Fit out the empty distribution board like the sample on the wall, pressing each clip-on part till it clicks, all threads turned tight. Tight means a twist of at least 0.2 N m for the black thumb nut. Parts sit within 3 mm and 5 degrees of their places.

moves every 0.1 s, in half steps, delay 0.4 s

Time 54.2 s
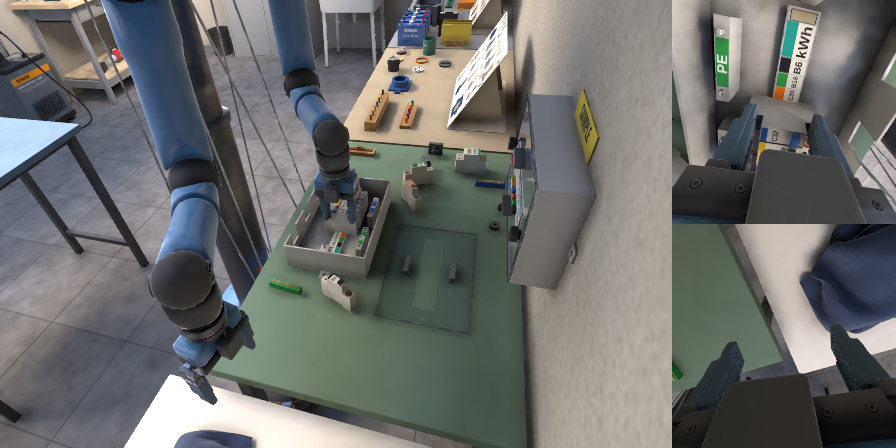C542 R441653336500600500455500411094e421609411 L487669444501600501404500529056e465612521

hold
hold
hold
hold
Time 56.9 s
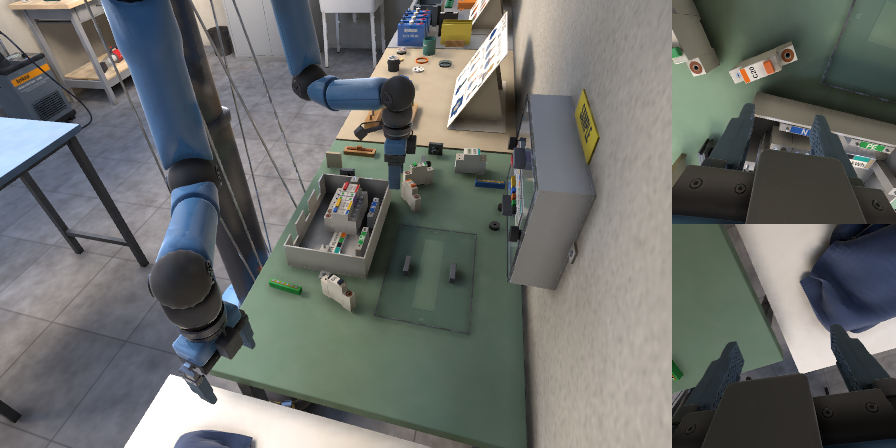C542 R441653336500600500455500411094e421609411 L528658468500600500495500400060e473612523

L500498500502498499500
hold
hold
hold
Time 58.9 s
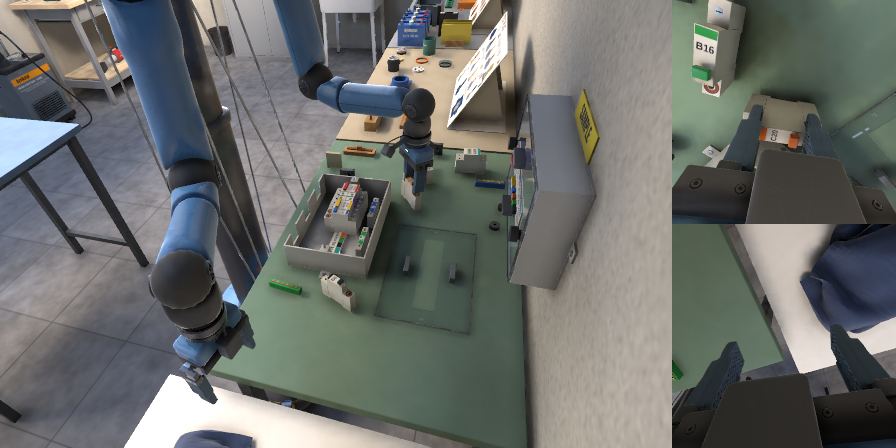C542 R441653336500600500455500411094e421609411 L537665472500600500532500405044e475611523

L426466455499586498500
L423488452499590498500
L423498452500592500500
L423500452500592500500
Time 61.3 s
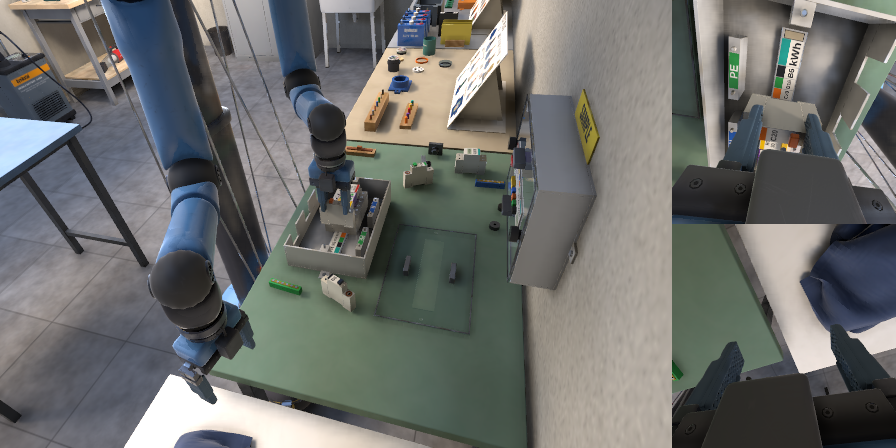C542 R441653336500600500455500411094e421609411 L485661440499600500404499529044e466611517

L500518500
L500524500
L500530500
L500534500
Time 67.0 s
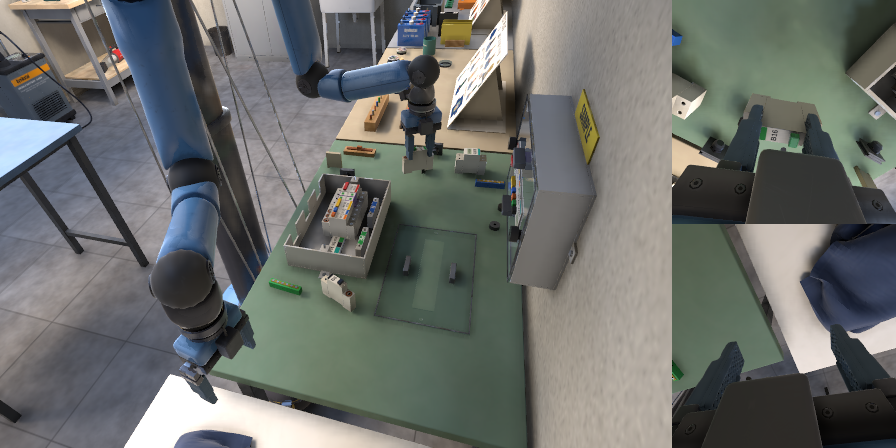C542 R441653336500600500455500411094e421609411 L541651488501600500401501484044e472612527

L411500416499520502500
L411502416500520500500
L411502416500520500500
L413500415499520502500
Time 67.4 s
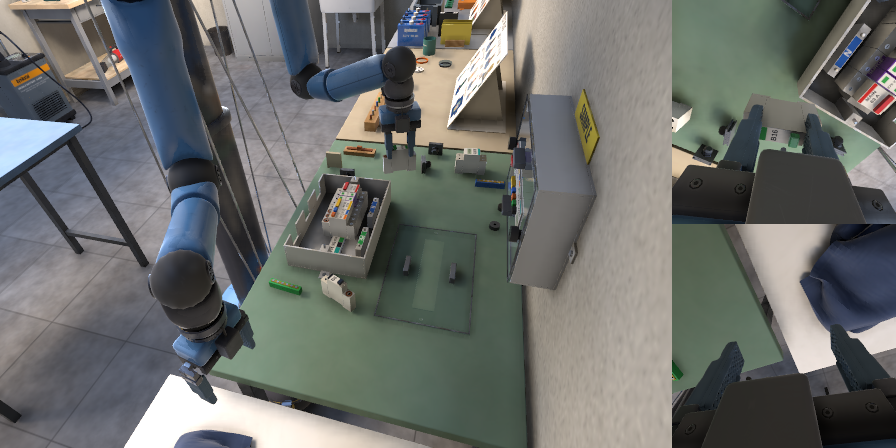C542 R441653336500600500455500411094e421609411 L523646472502600498400502498044e468613526

L416500419501520504500
L422502424503518503500
L430504432502516501500
L444508446501514502500
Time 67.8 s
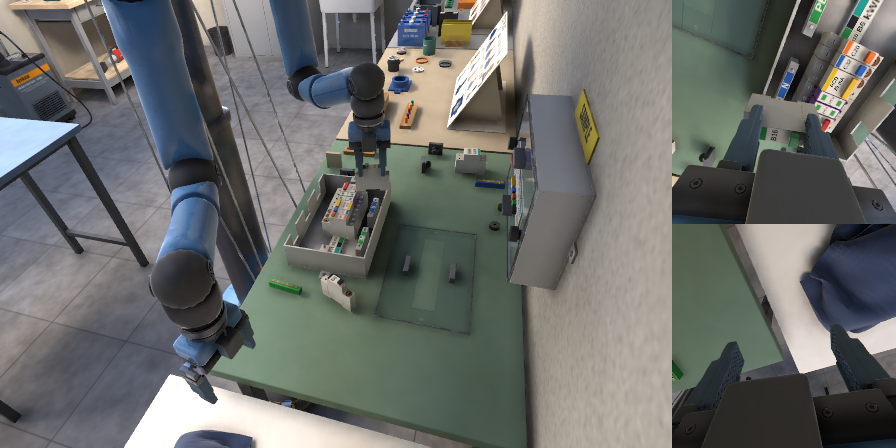C542 R441653336500600500455500411094e421609411 L504646454502600498401502513044e468612521

L461510463501510502500
L481506482
L493502496
hold
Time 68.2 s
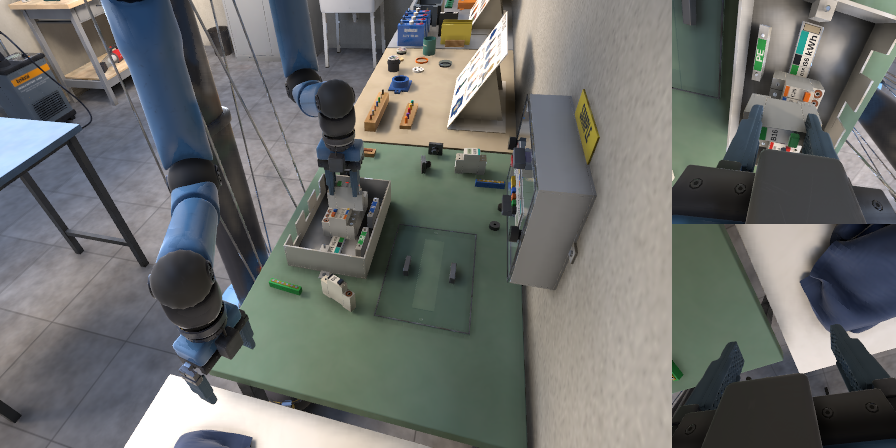C542 R441653336500600500455500411094e421609411 L488646438501600500403501526044e468610511

hold
L501524502
L499550504499502498500
L499564504
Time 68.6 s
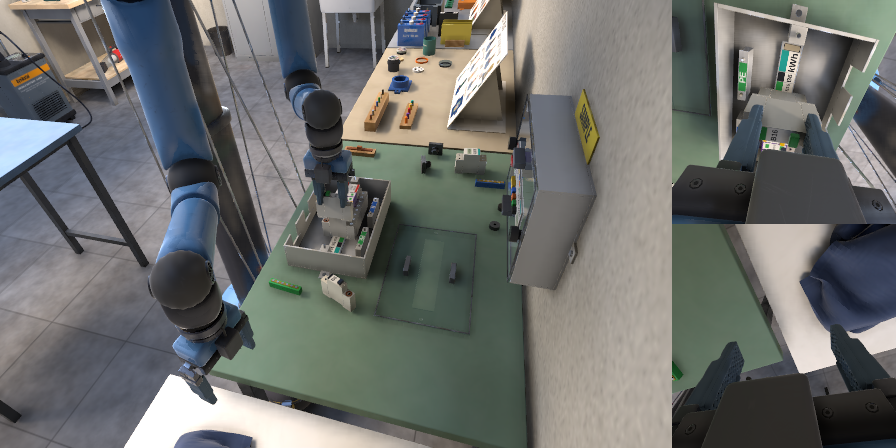C542 R441653336500600500455500411094e421609411 L484648435500600500404500529044e467610510

L501566502
L501556504
L501542504
L501530502
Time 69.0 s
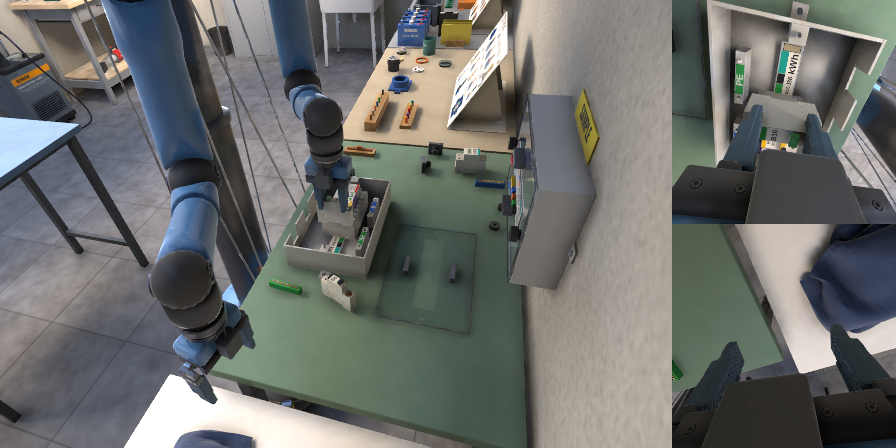C542 R441653336500600500455500411094e421609411 L484655435500600500404500529044e467610512

L501522502
L501520502
L501526502
L501534502
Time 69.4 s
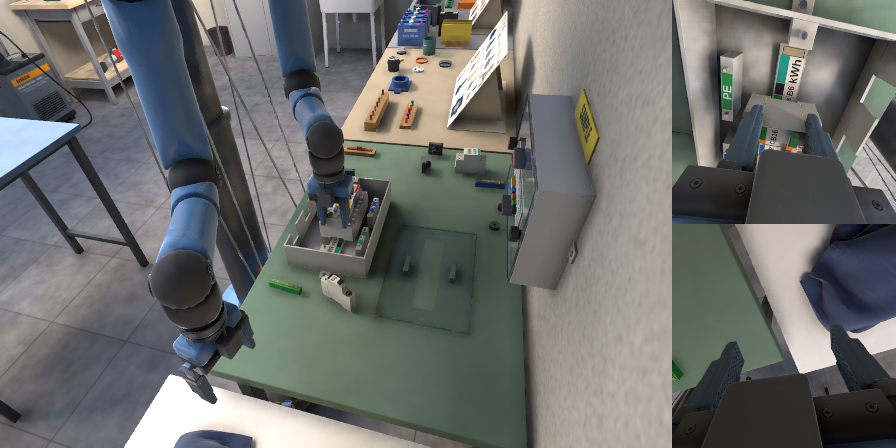C542 R441653336500600500455500411094e421609411 L484667436501600500404500529044e466611514

L502534499
L501534502
L501532502500500500512
L501518502
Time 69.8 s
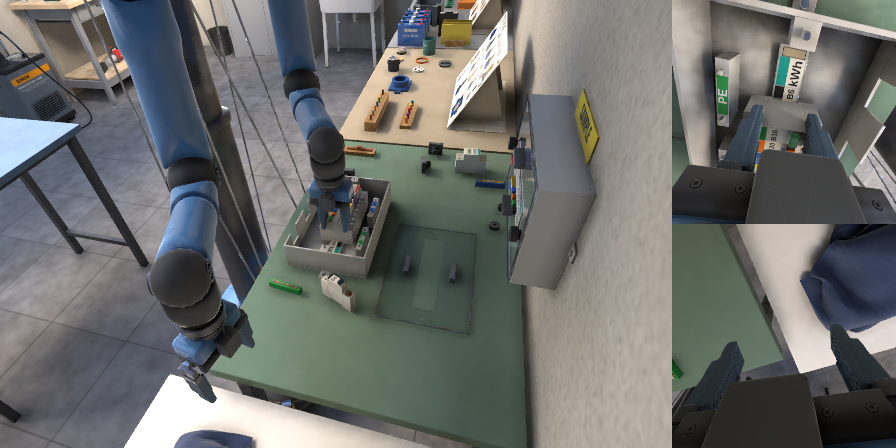C542 R441653336500600500455500411094e420609412 L484669436500600500404500529044e467610513

L501504502
L502496499
hold
hold
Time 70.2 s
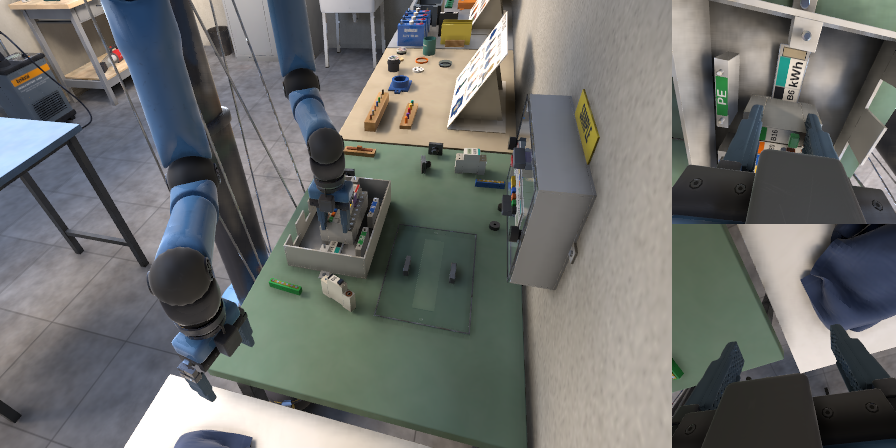C542 R441653336500600500455500411094e420609412 L484669436501600500404500529044e467611513

hold
hold
hold
hold
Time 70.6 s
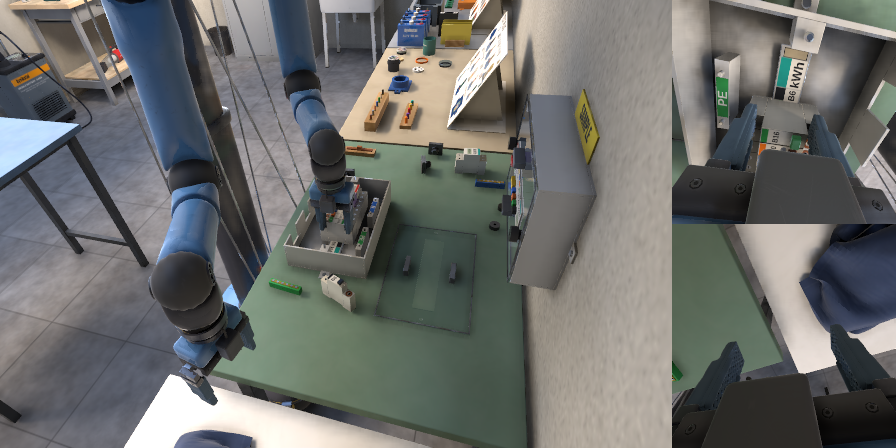C542 R441653335500600500455500411094e421609411 L485669436500600501404500529056e467611514

hold
hold
L499498498
hold
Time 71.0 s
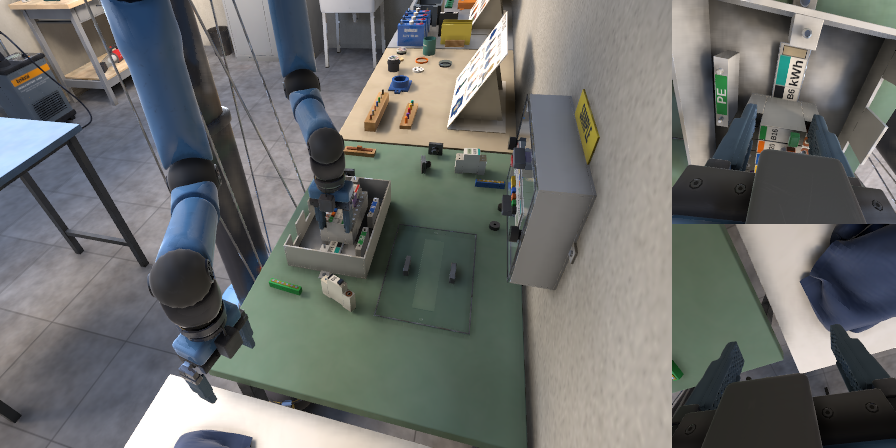C542 R441653336500600500455500411094e420609411 L484669436501600500404500529056e466611514

L500500500
hold
hold
L501474496500502500500
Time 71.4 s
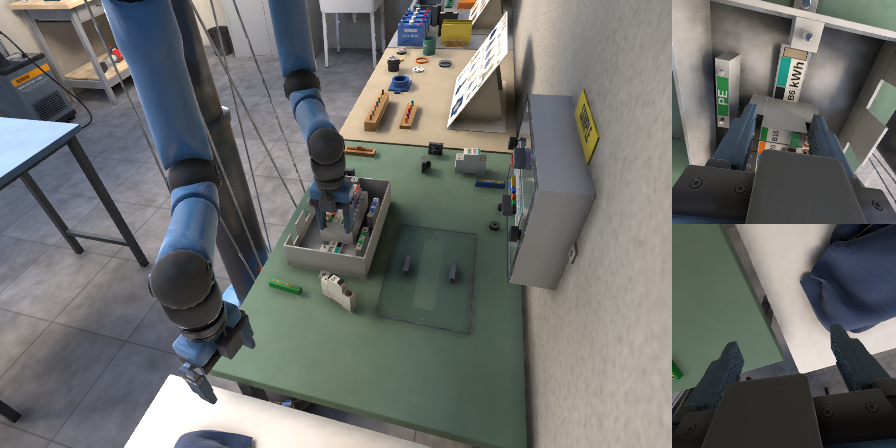C542 R441653336500600500455500411094e421609411 L484669436501600500404500529056e467611513

L500448485500506500504
L502442452500514500500
L503452417500524500500
L505474393500530500500
L506498383500532500500
L505510385500532500500
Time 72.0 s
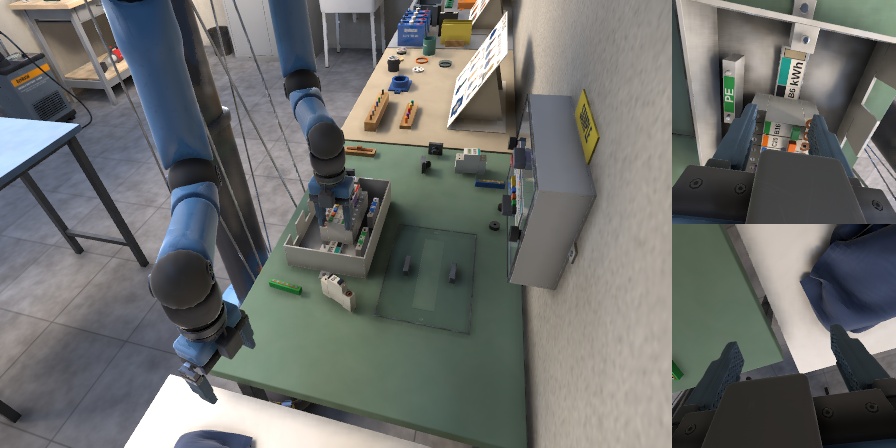C542 R441653336500600500455500411094e421609411 L485662433501600500405500532056e467609508

L505512393498532501500
L505508416498526501500
L501504442498518501500
L500504469
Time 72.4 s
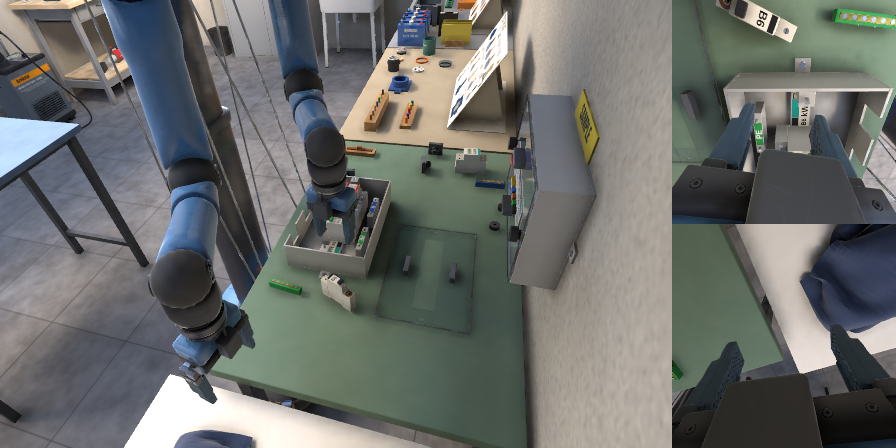C542 R441653336500600500455500411094e421609411 L486658409500600500415500552060e471599485

hold
hold
hold
hold
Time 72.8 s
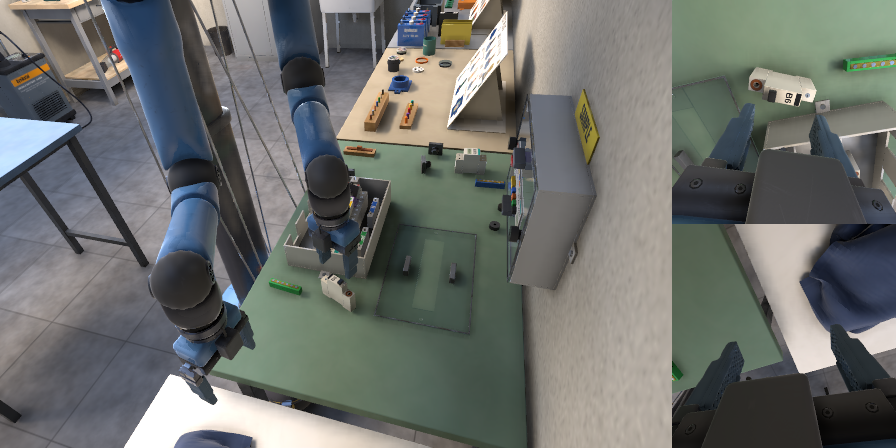C542 R441653336500600500455500411094e421609411 L486659393500600500425500566060e473587470

L500524500500502500500
L498546501
L498548501500502500500
L498540501500502500472
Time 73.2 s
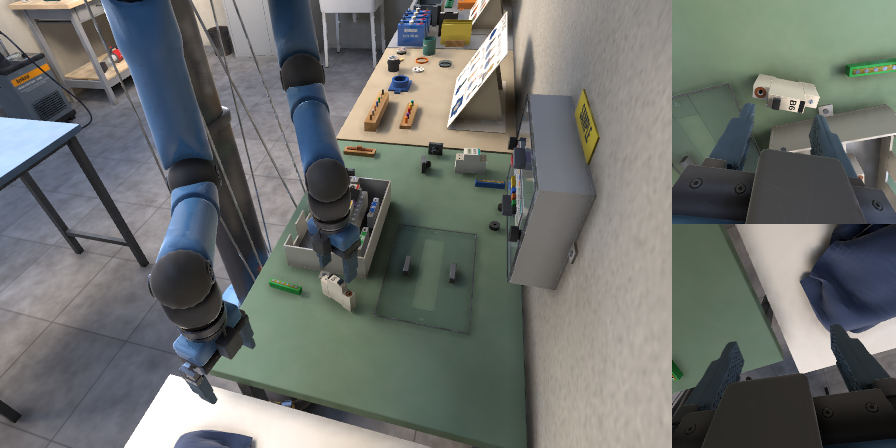C542 R441653336500600500455500411094e421609411 L486660393500600500425500566060e473587470

L500522500
hold
hold
hold
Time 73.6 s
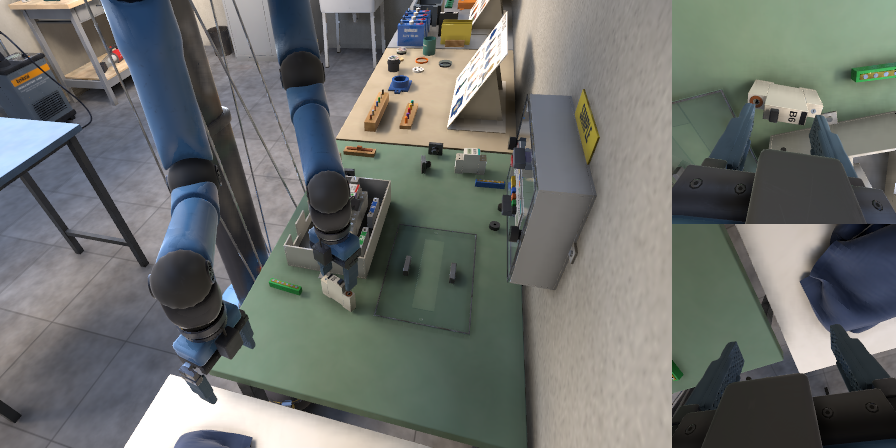C542 R441653336500600500455500411094e421609411 L486668393500600500426500567060e473583467

hold
L500494500
L500472500
L500446500500496500500
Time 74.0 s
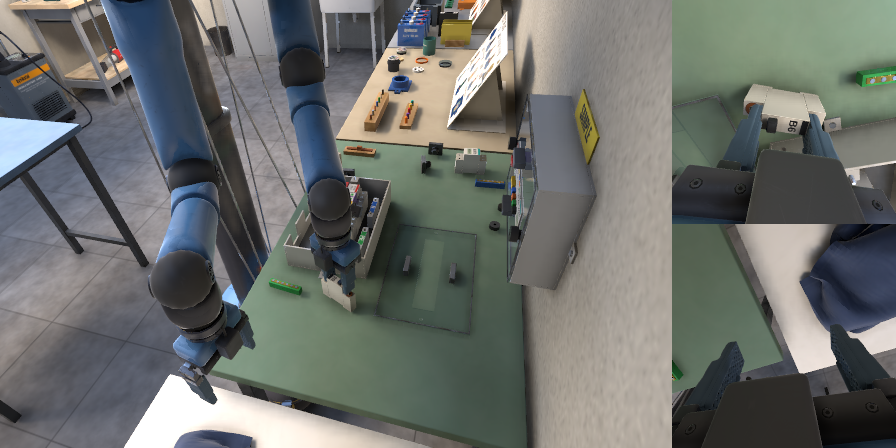C542 R441653336500600500455500411094e421609411 L486670393500600500426500567044e474582466

L498418509500480500500
L498402515500462500500
L496424526500438500500
L496458532502416499500
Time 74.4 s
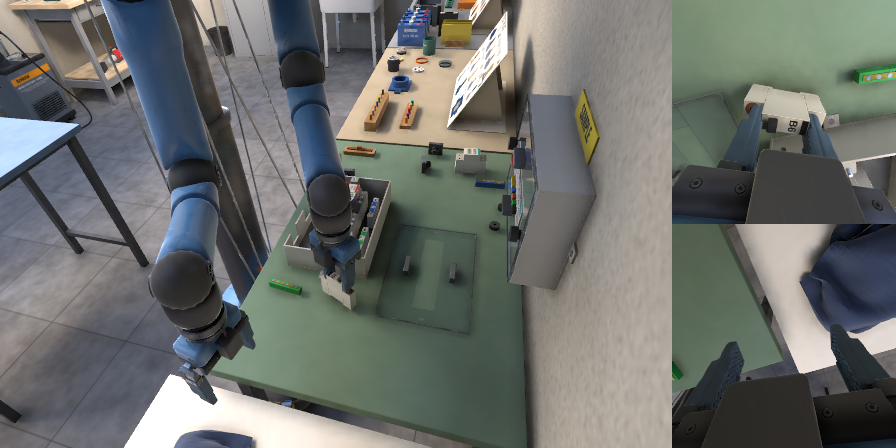C542 R441653335500600500455500411094e420609411 L486664392500600500425500567044e473586469

L497484536502406501500
L497494536501404502500
L497500536500404500500
L497500536500404500500
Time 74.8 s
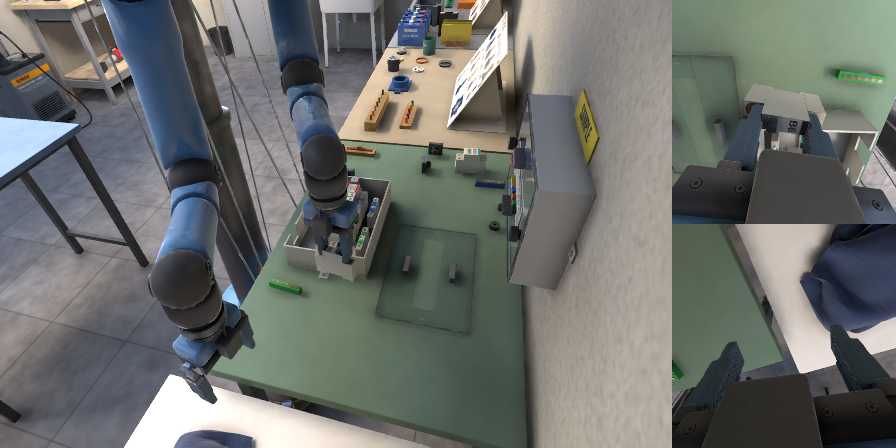C542 R441653336500600500455500411094e420609411 L485649398500600500404501528044e472593477

L497500536500404500500
L497498534500404500500
L497498534500404500500
L497500536500404500500
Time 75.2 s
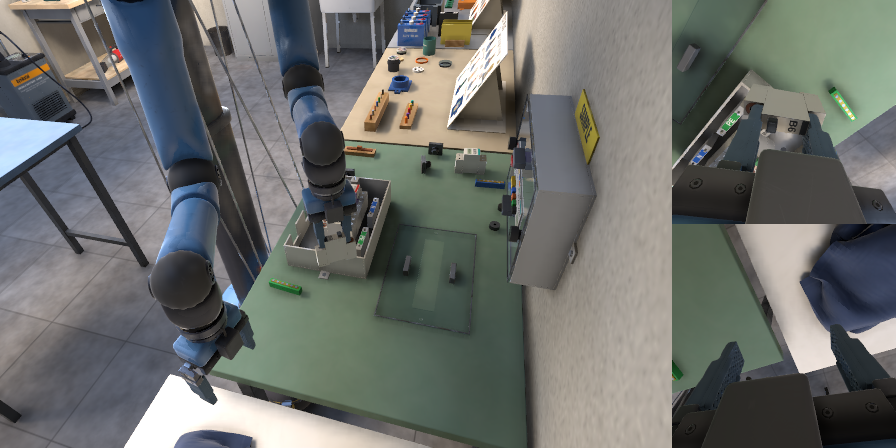C542 R441653336500600500455500411094e421609411 L485648405500600500410500457044e471598484

L497500536500404500500
L497498536500404500500
L497498536501404502500
L497500536501404502500
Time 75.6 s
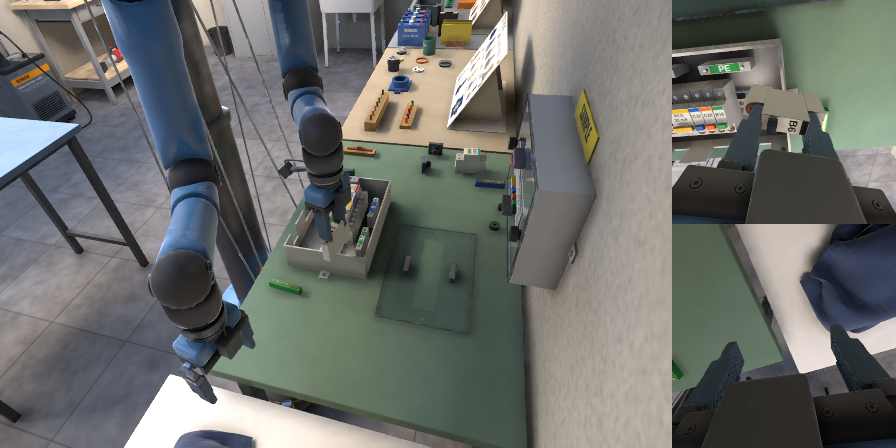C542 R441653336500600500455500411094e421609411 L484648413500600500462500408044e470602491

L497500534500404500500
L495500535500404500500
L497498534500406500500
L496498532500412500500
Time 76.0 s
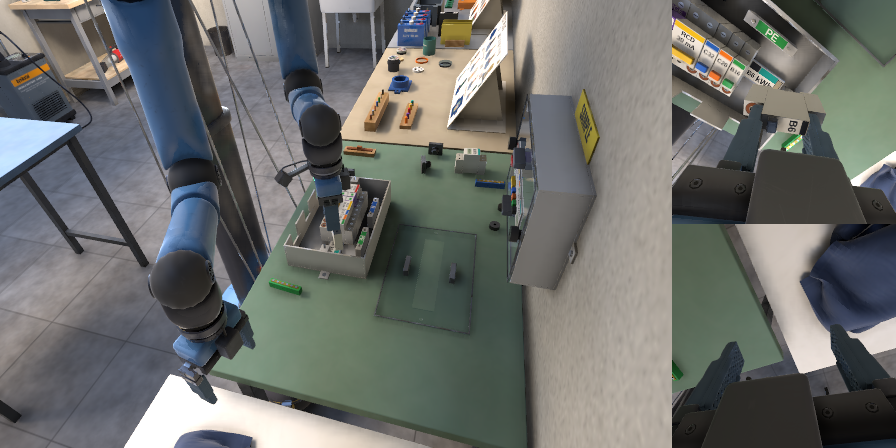C542 R441653336500600500455500411094e420609411 L484648421500600500533500406044e469606498

L496498526500430500500
L499500519502452499500
L501500510502474499500
hold
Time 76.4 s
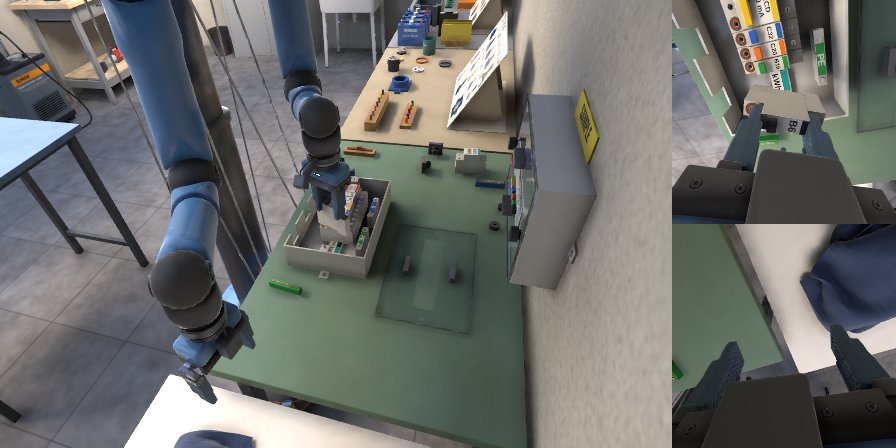C542 R441653336500600500455500411094e420609411 L483648428500600499586500449044e468608505

hold
L498524501500500500500
L499552502
L499566504
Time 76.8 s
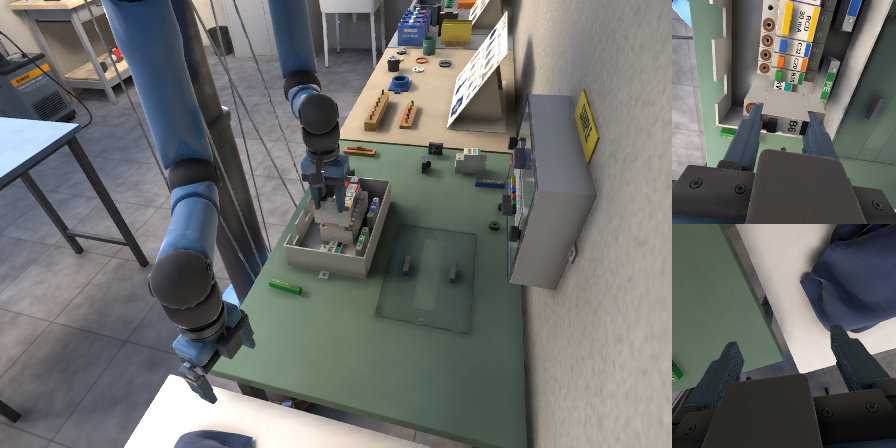C542 R441653336500600500455500411094e421609411 L483648431500600500596500470044e467609507

L499566502498500501500
L501554502
L501538502
L501528502
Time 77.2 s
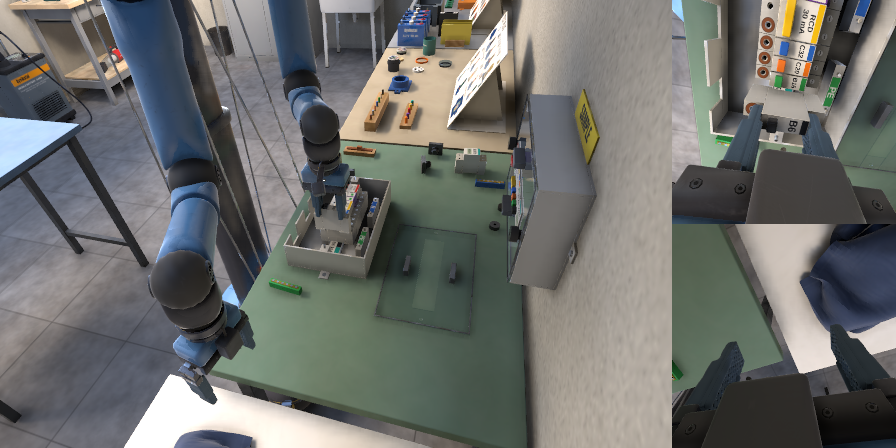C542 R441653336500600500455500411094e421609411 L483657431500600500596500471044e467609509

L499522502
L501520502
L501518502
L501524502
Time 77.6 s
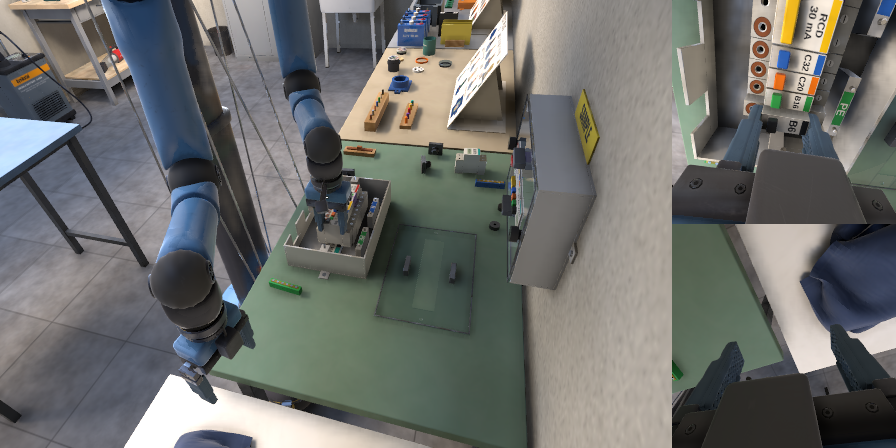C542 R441653336500600500455500411094e421609411 L483667431500600500596500471044e467610510

L501532502
L501534502
L501532502500500500512
L501518502
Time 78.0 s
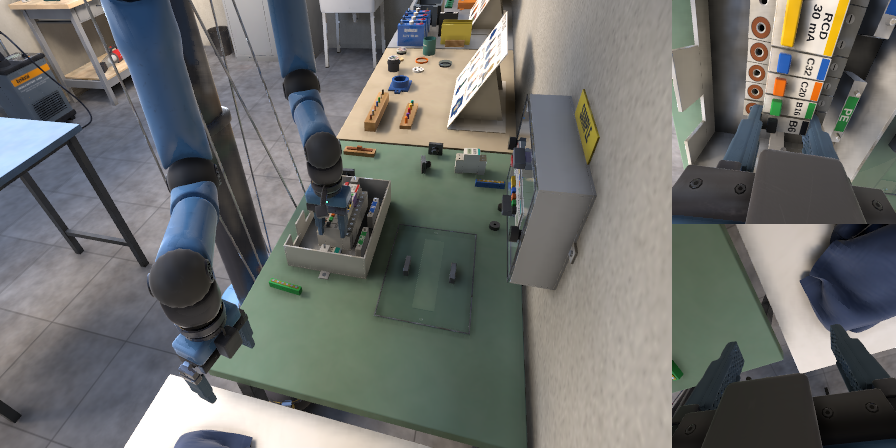C542 R441653336500600500455500411094e421609411 L483669431500600500596500471044e467609509

L501502502
L500496500
hold
hold
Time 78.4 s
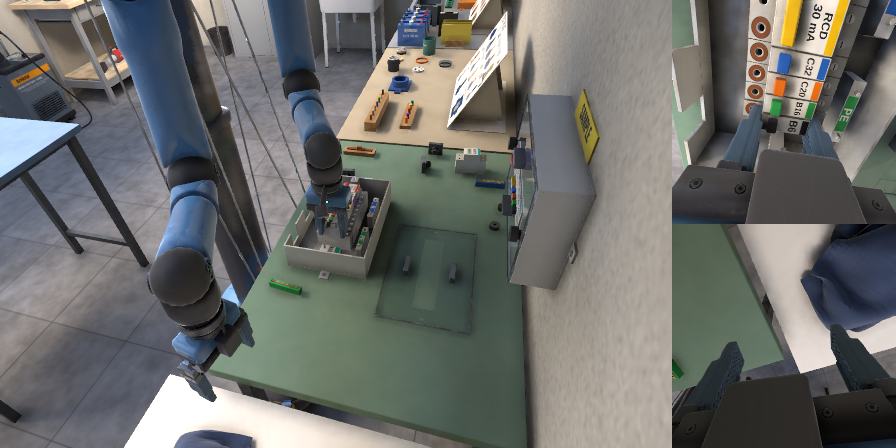C542 R441653336500600500455500411094e420609412 L483669432500600500596500471048e467610509

hold
hold
hold
L502500499
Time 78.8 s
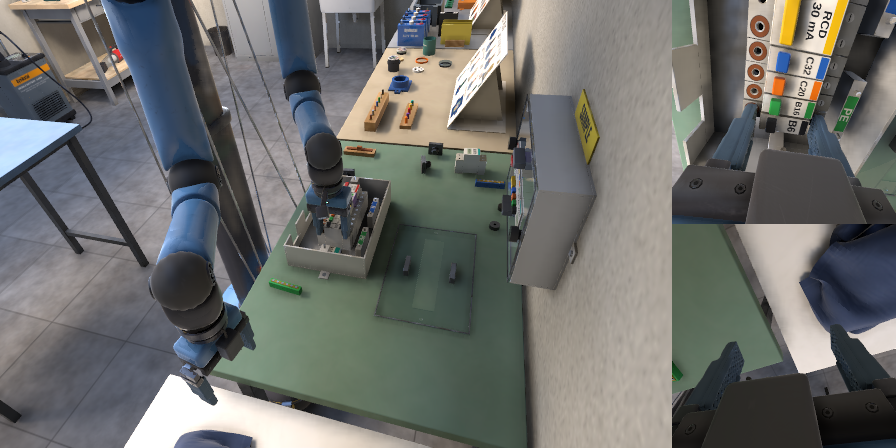C542 R441653335500600500455500411094e421609411 L483669431500600500596500471056e467610510

hold
hold
L498500501500500500476
hold
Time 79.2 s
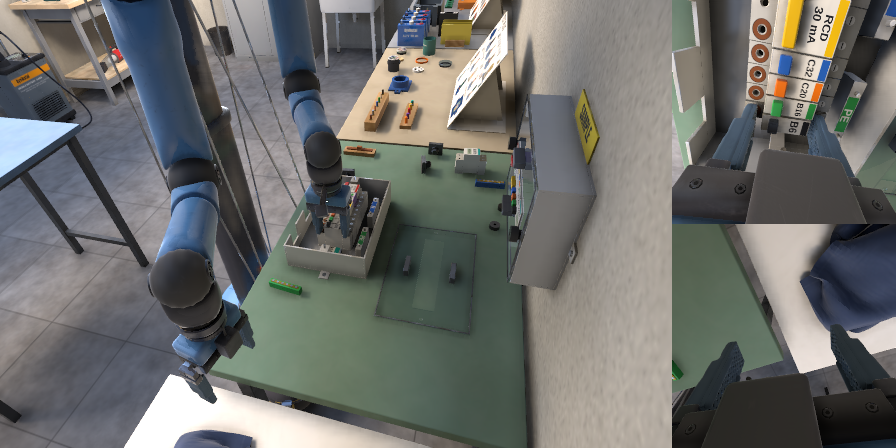C542 R441653336500600500455500411094e420609411 L483669431500600500596500471056e467610510

hold
hold
hold
hold
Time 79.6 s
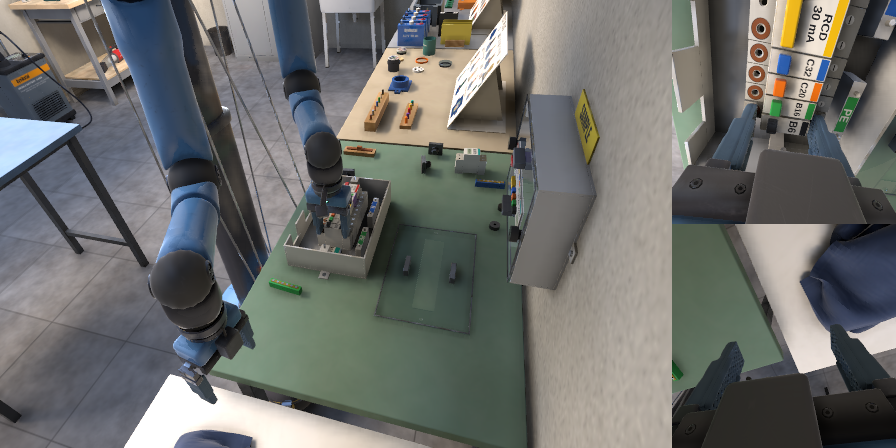C542 R441653336500600500455500411094e421609411 L483669432500600500596500471052e467610510

hold
L500506500
L500512500
L500520500
L500526500
L501532502
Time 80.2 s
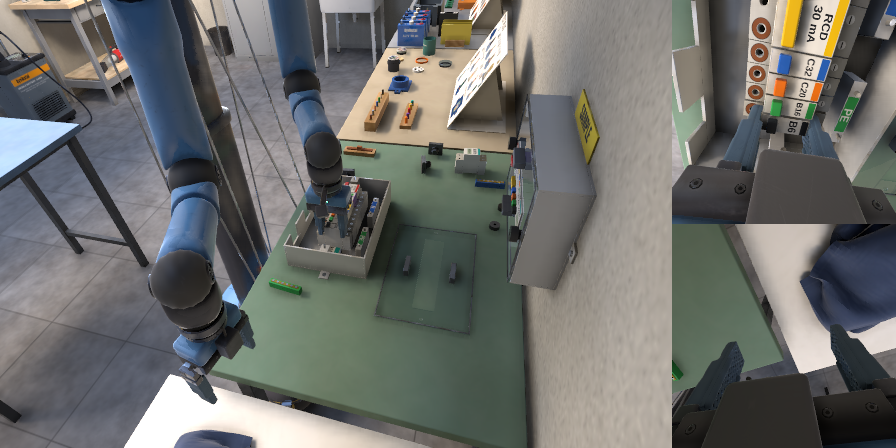C542 R441653336500600500455500411094e421609411 L483669431500600500596500471044e467610510

L501538502
hold
hold
hold
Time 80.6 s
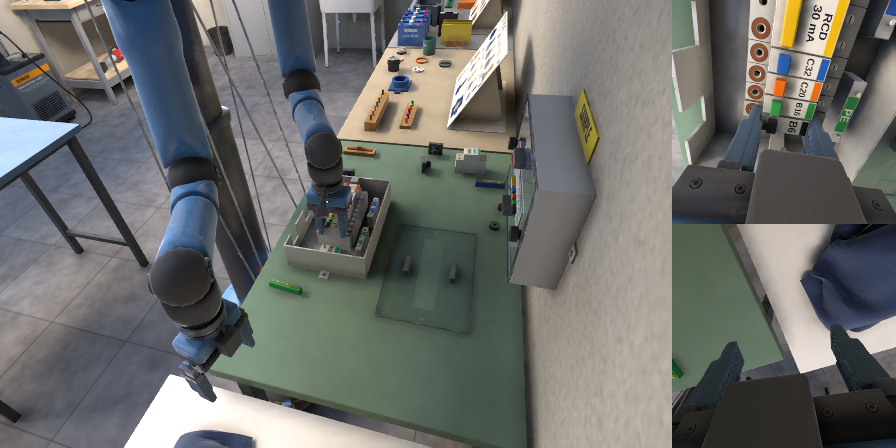C542 R441653336500600500455500411094e421609412 L483669431500600500596500471044e467609509

L501540502
L501542502
hold
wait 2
L501522502
